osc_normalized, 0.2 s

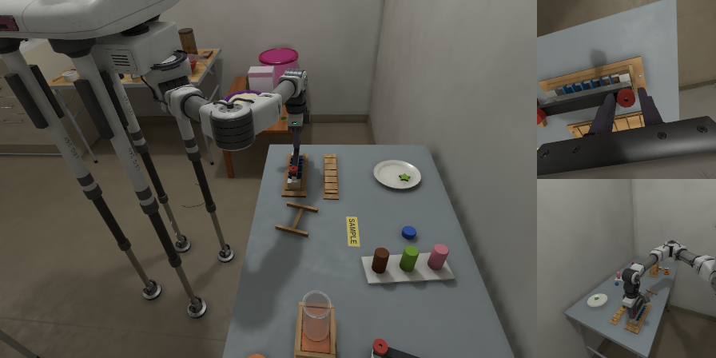R 577 156 95, 0 0 -100, -20 98 0, 35. Base. Camera 853 -749 736, -31 69 -65, 94 34 -9

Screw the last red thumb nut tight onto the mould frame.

[0.000, 0.000, 0.000, 0.001, 0.000, -0.009, 1.00, 0.000, 0.000, 0.000]
